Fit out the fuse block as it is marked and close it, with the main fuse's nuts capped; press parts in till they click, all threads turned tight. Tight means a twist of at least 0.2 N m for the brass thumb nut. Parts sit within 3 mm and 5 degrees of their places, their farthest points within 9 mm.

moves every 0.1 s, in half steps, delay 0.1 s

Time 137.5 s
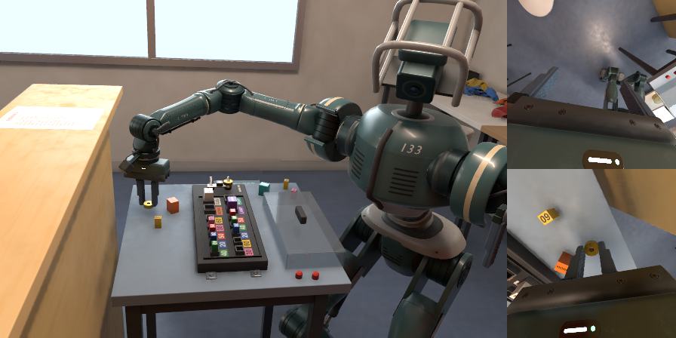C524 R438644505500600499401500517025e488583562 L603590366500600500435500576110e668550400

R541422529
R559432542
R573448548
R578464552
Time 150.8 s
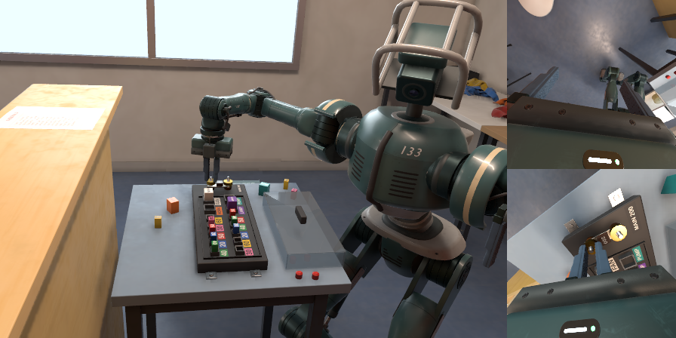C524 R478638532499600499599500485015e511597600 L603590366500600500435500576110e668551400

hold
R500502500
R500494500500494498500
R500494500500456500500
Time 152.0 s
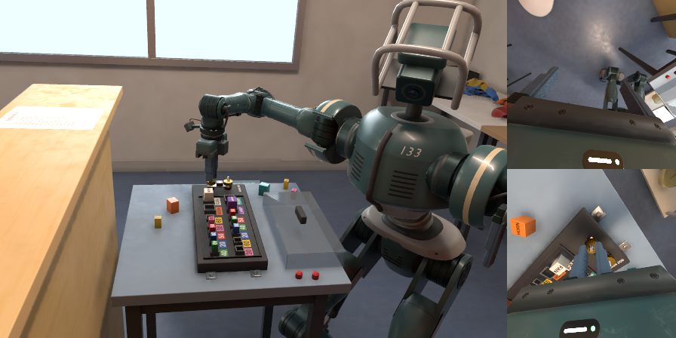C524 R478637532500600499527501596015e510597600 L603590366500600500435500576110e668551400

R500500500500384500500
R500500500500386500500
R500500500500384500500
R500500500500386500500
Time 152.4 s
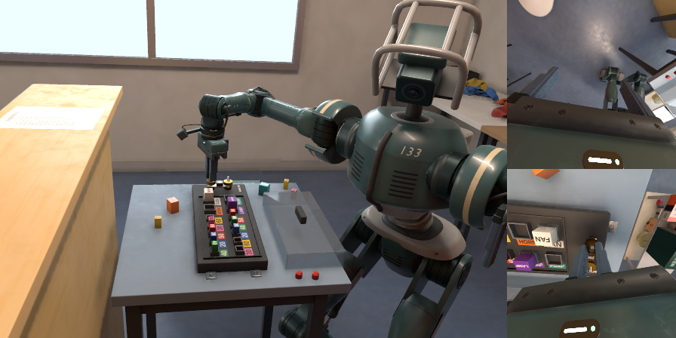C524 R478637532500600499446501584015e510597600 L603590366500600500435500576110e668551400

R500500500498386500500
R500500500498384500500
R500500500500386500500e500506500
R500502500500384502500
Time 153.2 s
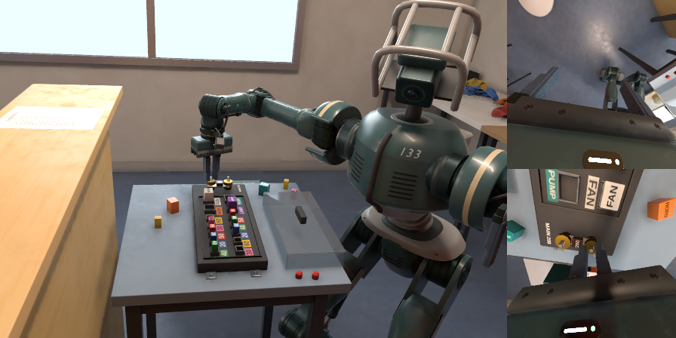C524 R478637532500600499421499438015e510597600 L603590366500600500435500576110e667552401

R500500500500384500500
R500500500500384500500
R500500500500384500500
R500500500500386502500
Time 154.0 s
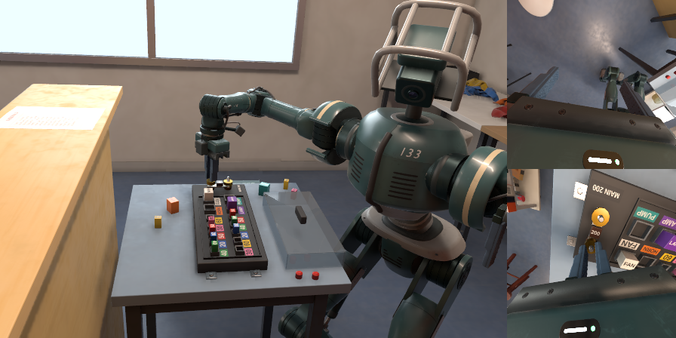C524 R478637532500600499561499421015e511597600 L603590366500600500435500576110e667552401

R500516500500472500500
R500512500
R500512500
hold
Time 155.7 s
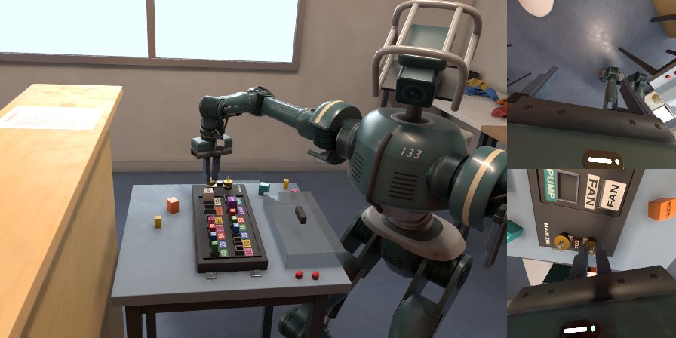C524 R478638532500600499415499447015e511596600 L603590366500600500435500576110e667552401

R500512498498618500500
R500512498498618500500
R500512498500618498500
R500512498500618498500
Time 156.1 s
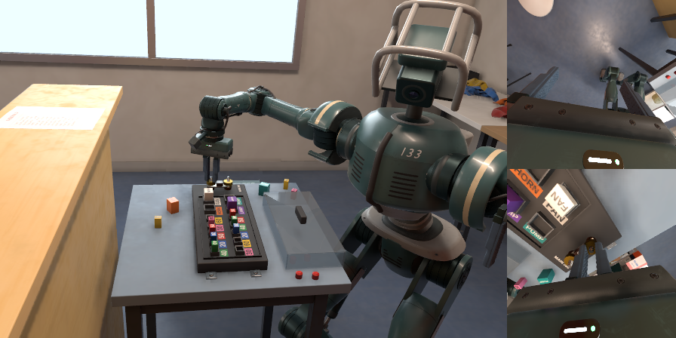C524 R478638532500600499407500537015e511596600 L603590366500600500435500576110e667552401

R500512498500618500500e500504502
R500512498500618500500e500504502
R500512498500618500500e498504502
R500512498500618500500e500500502
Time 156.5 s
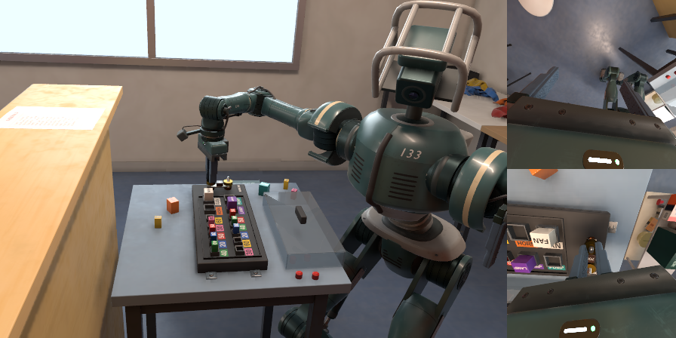C524 R478638532500600499465501594015e511596600 L603590366500600500435500576110e667552401

R500512498498618500500e500500502
R500512498498618500500e502500504
R500512498500618498500e500502500
R500512498500618498500e500500500
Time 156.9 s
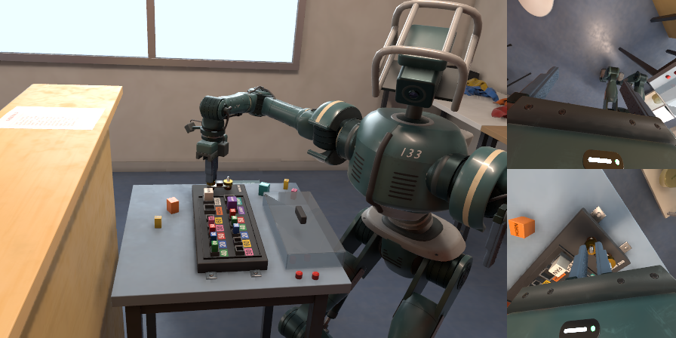C524 R478638532499600499546501589015e511596600 L603590366500600500435500576110e667552401

R500512498500618500500e500500502
R500512498500618500500e502500502
R500512498498618498500e502500502
R500512500498610498500e502500502
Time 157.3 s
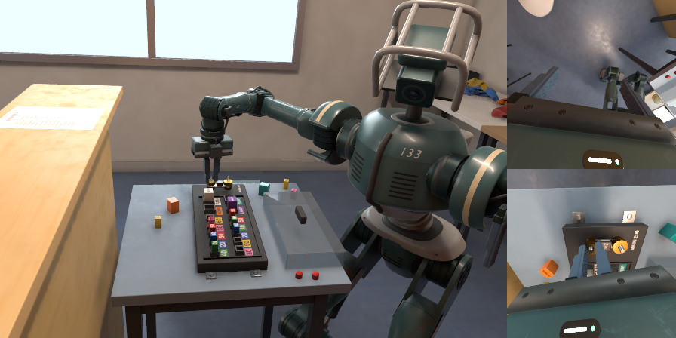C524 R478639532500600499597500526015e511596600 L603590366500600500435500576110e667552401

R500512500500572500500e502502502
hold
hold
hold
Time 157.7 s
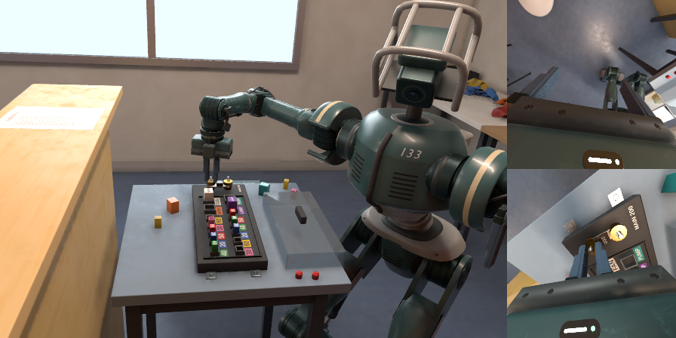C524 R478639532500600499599500484015e511596600 L603590366500600500435500576110e667552401

R500504500
R500498500500494500500
R500496500500456500500
R500496500500414500500
R500498500500390500500
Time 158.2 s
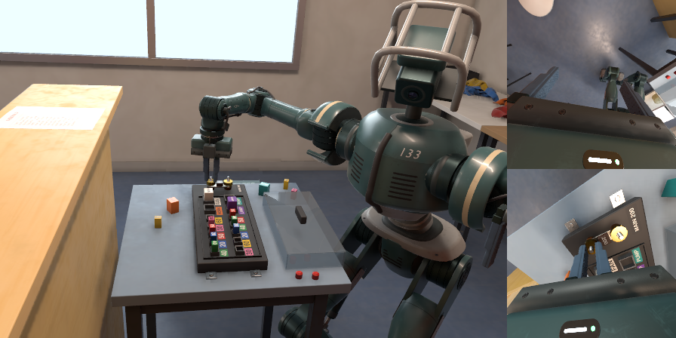C524 R478638532500600499600500496015e511596600 L603590366500600500435500576110e667552401

R500500500500384500500
R500500500500384500500
R500500500500382500500
R498500498500384500500
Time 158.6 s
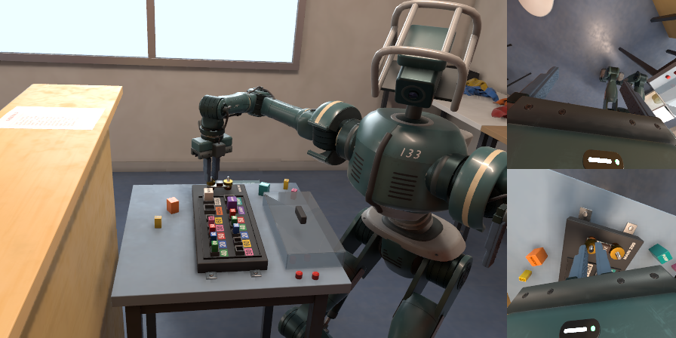C524 R478638532500600499578500562015e511596600 L603590366500600500435500576110e667552401

R500500498498384500500
R500500500498386500500
R500500502500386502500
R500500500500384502500
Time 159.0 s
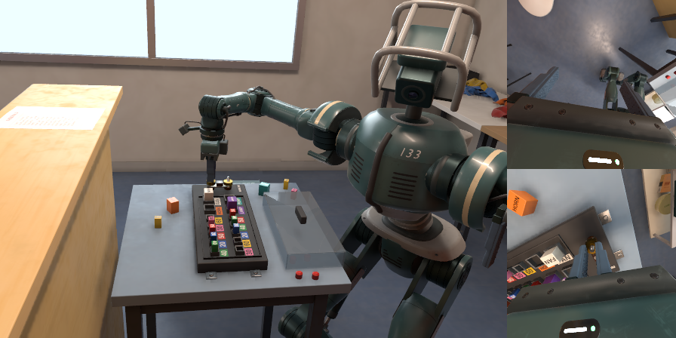C524 R478638532501600499496502600015e511596600 L603590366500600500435500576110e667552401

R500500500500384500500
R500502500500384500500
R500502500500384500500
R500500500500384500500
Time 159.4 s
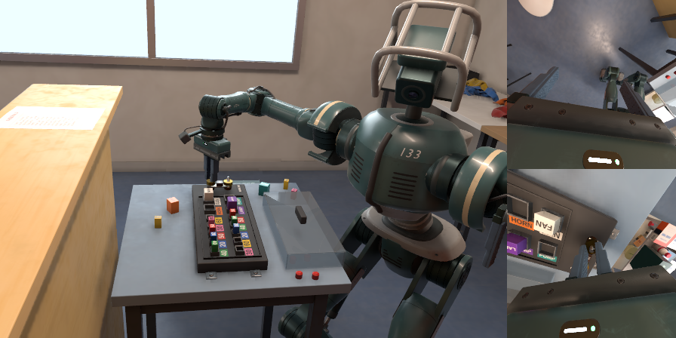C524 R478638532500600499423501564015e511596600 L603590366500600500435500576110e667552401

R500500500500386500500
R500500500500384500500
R500500500500386500500
R500500500500384500500e500506500
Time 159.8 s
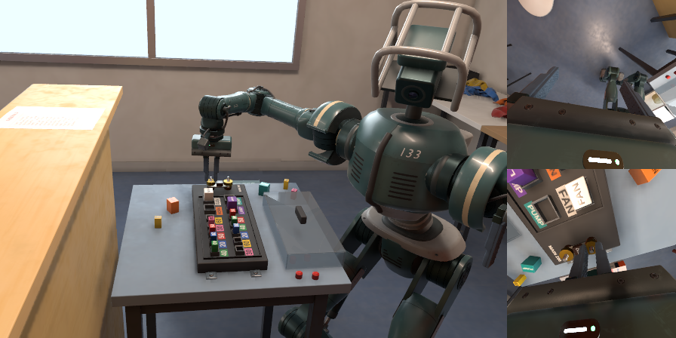C524 R478638532500600499401500486015e511596600 L603590366500600500435500576110e667552401

R500500500500386502500
R500500500500384500500
R500500500500384500500
R500500500500384500500
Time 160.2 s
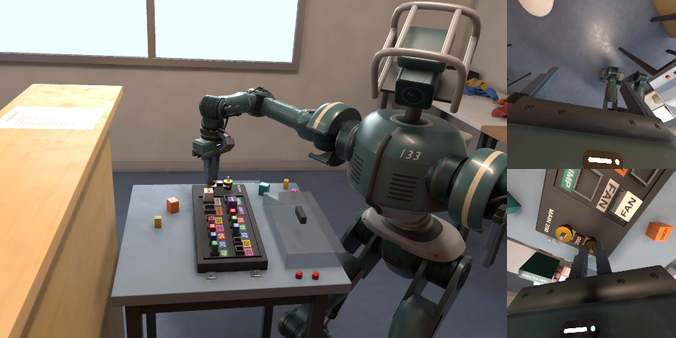C524 R478638532500600499444499417015e511596600 L603590366500600500435500576110e667552401

R500500500500386500500
R500500500500384500500
R500500500500386500500
R500500500500384500500
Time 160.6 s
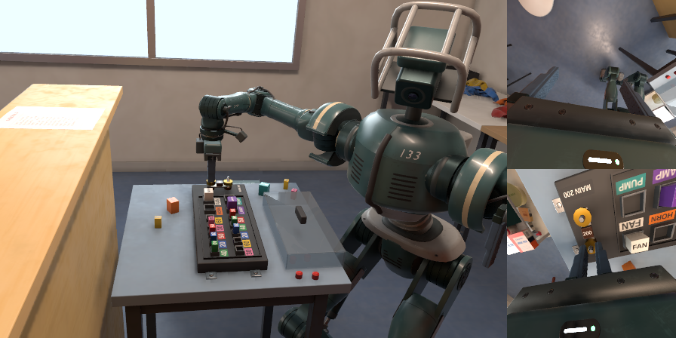C524 R478638532500600499523499403015e511596600 L603590366500600500435500576110e667552401

R500502500500392500500
R500510500500430500500
R500516500500474500500
R500514500500496500500
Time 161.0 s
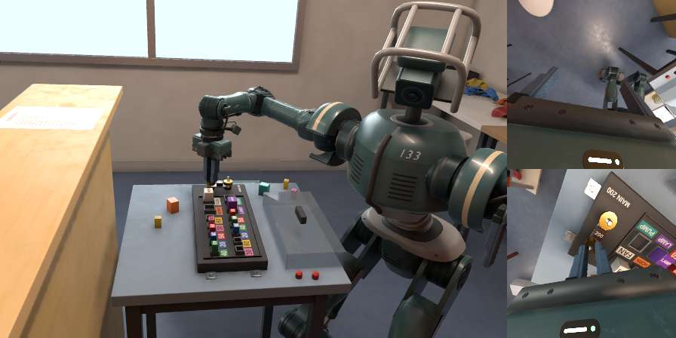C524 R478639532500600499581499441015e511596600 L603590366500600500435500576110e667552401

hold
hold
R500514500500548498500
R500514500500594498500
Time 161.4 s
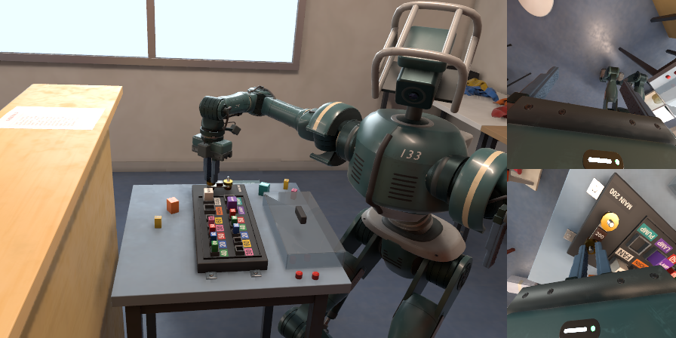C524 R478639532500600499581499441015e511596600 L603590366500600500435500576110e667552401

R500514500500616498500
R500514500500616498500
R502514500500618498500
R502514500500618500500
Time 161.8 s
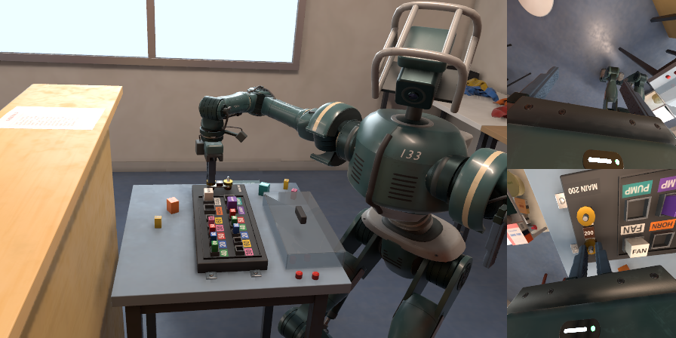C524 R478639532500600499513499401015e511596600 L603590366500600500435500576110e667552401

R502514500500616500500
R502514500498618498500
R502514498498620498500
R502514498500618498500
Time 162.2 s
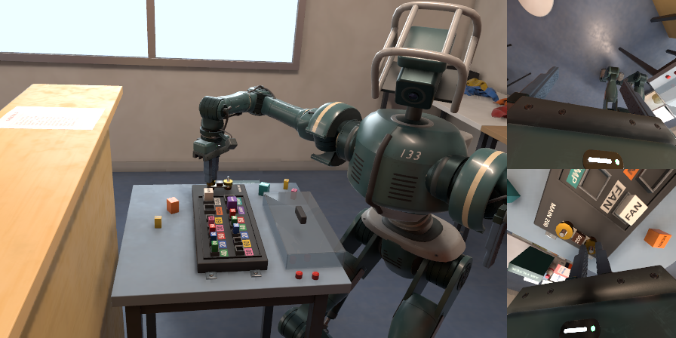C524 R478639532500600499435499424015e511595600 L603590366500600500435500576110e667552401

R502514498500616498500
R502514498498618500500
R502514498498618500500
R502514498500620498500
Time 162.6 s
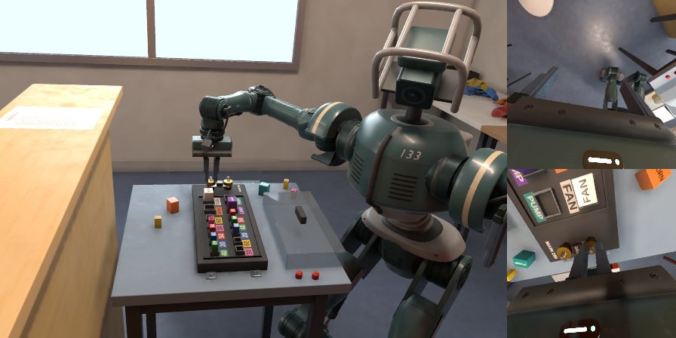C524 R478639532500600499400500497015e511595600 L603590366500600500435500576110e667552401

R500514496500616498500
R500514496500618500500
R500514496500618500500
R500514498500618500500e498504500
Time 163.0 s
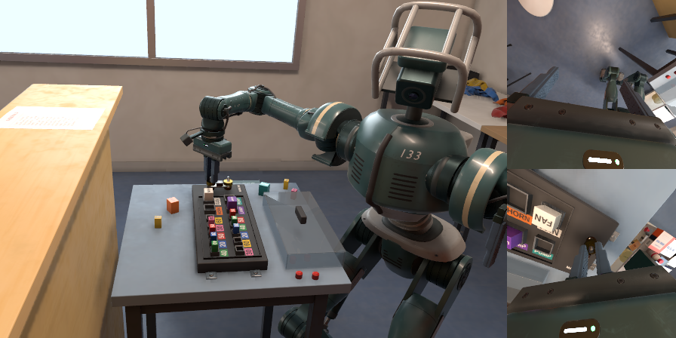C524 R478639532500600499430501572015e511595600 L603590366500600500435500576110e667552401

R500514498498620500500e500504502
R498514498500618500500e500504500
R498514498500616498500e498502500
R498514498500618498500
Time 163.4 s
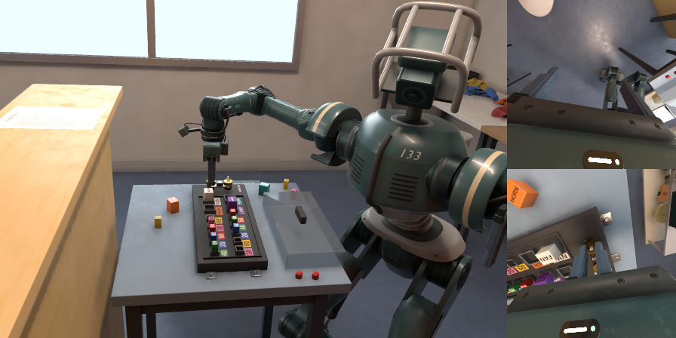C524 R479639532500600499506501600015e511595600 L603590366500600500435500576110e667552401

R498514498500618500500
R498514498500620500500
R498514500500618500500
R498514500500618500500
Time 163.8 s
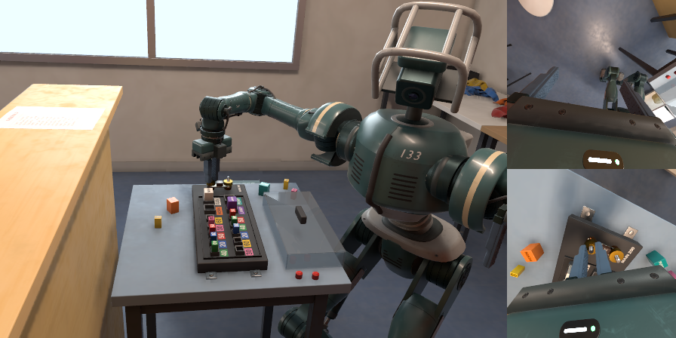C524 R478639532500600499579501562015e511595600 L603590366500600500435500576110e667552401

R498514500500618500500
R498514500498612500500
R500514500498570500500
R500514500500528500500
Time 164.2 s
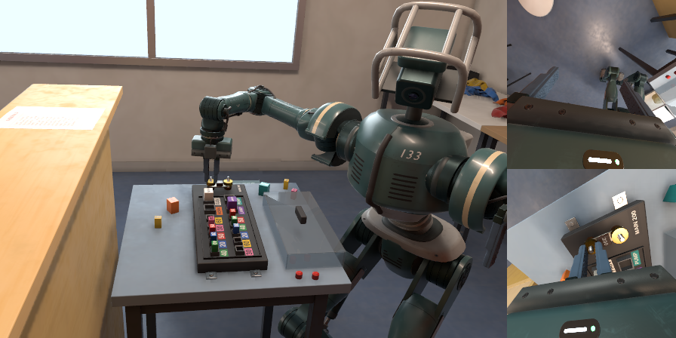C524 R478639532500600498599500489015e511595600 L603590366500600500435500576110e667552401

hold
hold
R500506500
R500498500500494498500
R500496500500456500500
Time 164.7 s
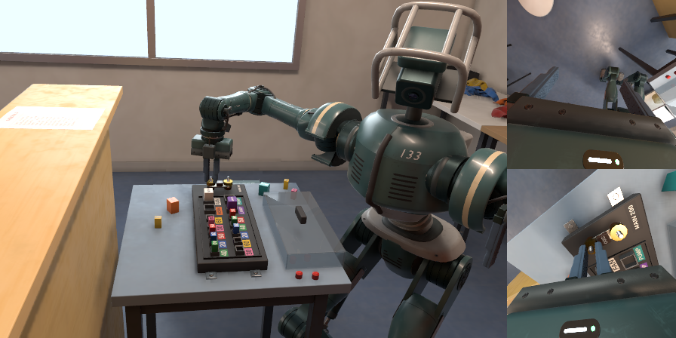C524 R478639532500600499599500484015e511595600 L603590366500600500435500576110e667552401

R500496500500414502500
R500500500500390502500
R500500500500384500500
R500500500500384500500
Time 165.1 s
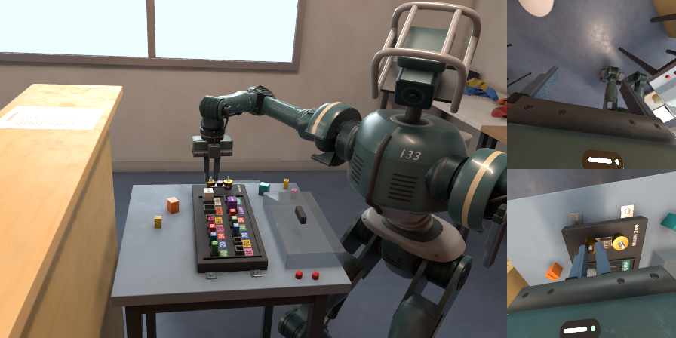C524 R478638532500600499594501534015e511595600 L603590366500600500435500576110e667552401

R500500500500382500500
R500502500500386500500
R500502500500386500500
R500500500500384502500
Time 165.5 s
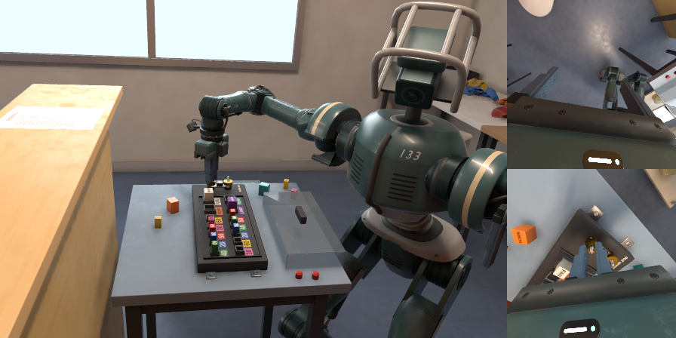C524 R478638532501600499538501593015e511595600 L603590366500600500435500576110e667552401

R500500500500384502500
R500500500500382500500e496506500
R500500500500384500500
R498500500500384500500
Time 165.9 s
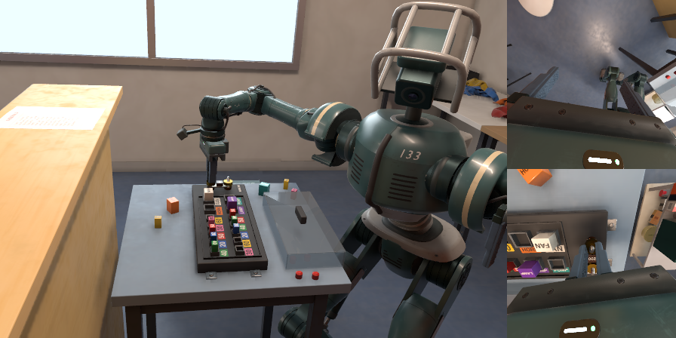C524 R478639532500600499456501590015e511595600 L603590366500600500435500576110e667552401

R500500502500386500500
R500500500500386500500
R500500500500384500500
R500500500500384500500
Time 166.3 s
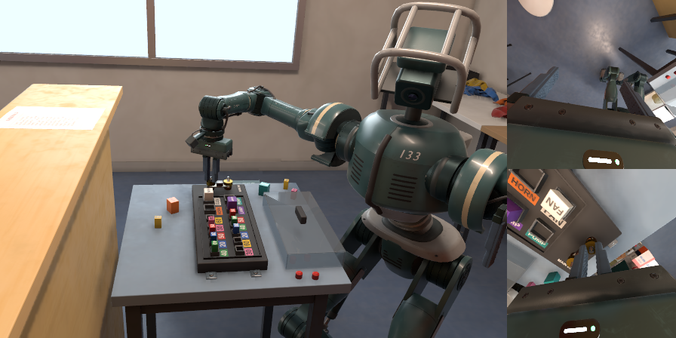C524 R478638532500600499404501528015e511595600 L603590366500600500435500576110e667552401

R500500500500384500500
R500500500500386500500
R500502500500386500500
R500502500500382500500
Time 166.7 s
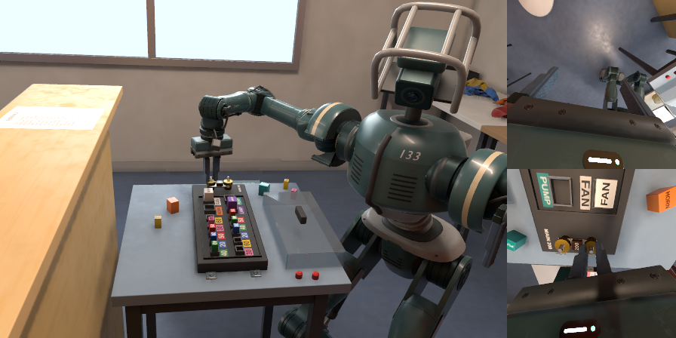C524 R478638532500600499414500448015e511595600 L603590366500600500435500576110e667552401

R500500500500382500500
R500498500500386500500
R500500500500384500500
R500502500500384500500
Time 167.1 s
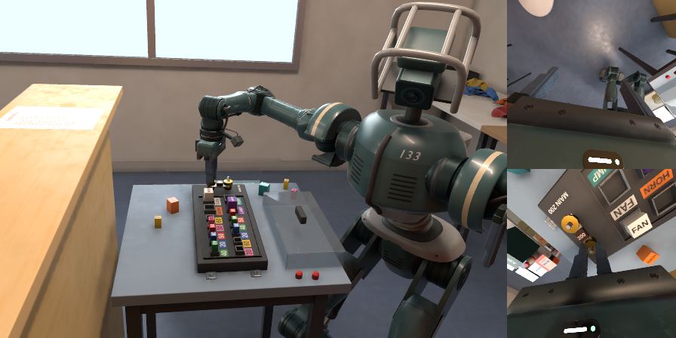C524 R478638532500600499471499404015e511595600 L603590366500600500435500576110e667552401

R500500500500384500500
R500500500500384500500
R500502500500392500500
R500510500500432500500e500504502
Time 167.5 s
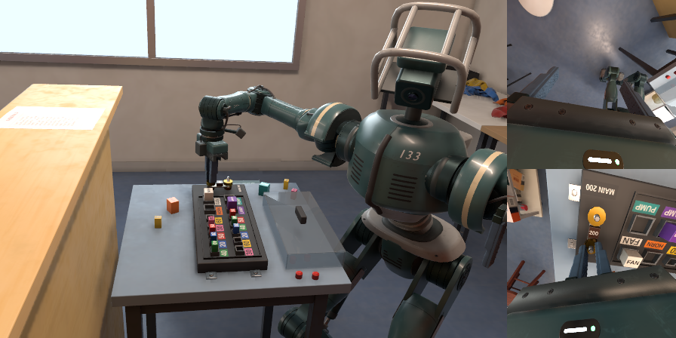C524 R478639532500600499561499421015e511595600 L603590366500600500435500576110e667552401

R500516500500474500500e500504502
Re500502502
R500516500
hold
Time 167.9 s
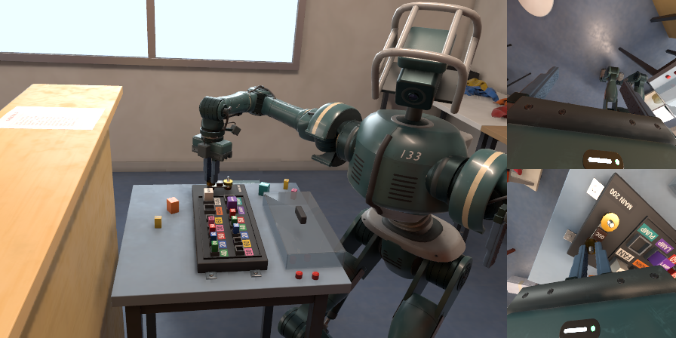C524 R478639532500600499582499443015e511595600 L603590366500600500435500576110e667552401

hold
R500516500500548500500
R500516500500594500500
R500516500500614498500
